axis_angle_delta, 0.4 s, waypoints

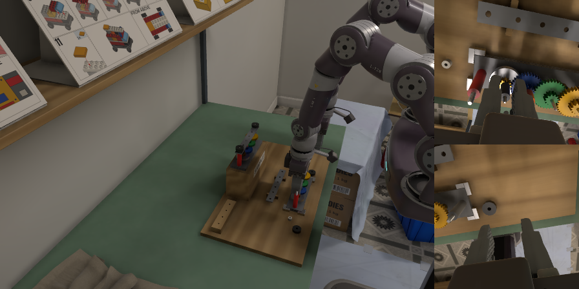R 355 -146 122, 0 0 -100, 2 -100 0, 35. L 376 50 73, 0 0 -100, 1 -100 0, 17. Base. Camera 253 937 789, 34 -77 -54, -91 -40 -1

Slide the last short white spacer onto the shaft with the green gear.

left position: -0.1 0.7 2.7; gripper: 2.1
